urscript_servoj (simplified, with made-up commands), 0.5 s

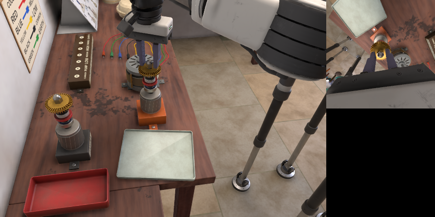R joints -39 109 85 118 71 86 -132, 625 -158 206, -1 0 -100, 80 -60 -1, 28. Torso joints 558. Camera 785 413 609, -24 -68 -70, -95 32 1
servoj([-0.6853, 1.8946, 1.4819, 2.0624, 1.2360, 1.4982, -2.3028])
rq_move(190)
set_torso([0.558])

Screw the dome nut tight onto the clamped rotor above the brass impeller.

rq_move(255)
